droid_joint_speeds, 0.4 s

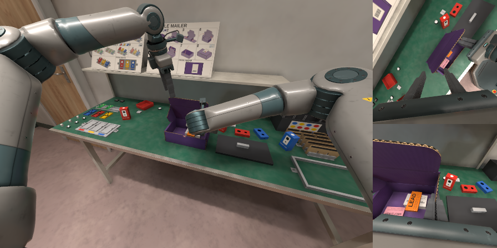R joints 108 9 -109 111 51 -89 119, 679 15 112, 79 -12 -60, -17 -99 -3, 2. L joints 122 36 -98 89 105 -89 -1, 675 200 291, 28 -7 -96, -78 -60 -18, 60. Torso joints 550. Base. Camera 142 18 493, 81 16 -57, 19 -98 0

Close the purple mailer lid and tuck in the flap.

[0.00, 0.00, 0.00, 0.00, 0.00, 0.00, 0.00, 1.00, -0.12, -0.45, 0.03, -0.78, 0.04, -0.30, -0.96, 0.45, 0.000, 0.000, 0.000, 0.000]
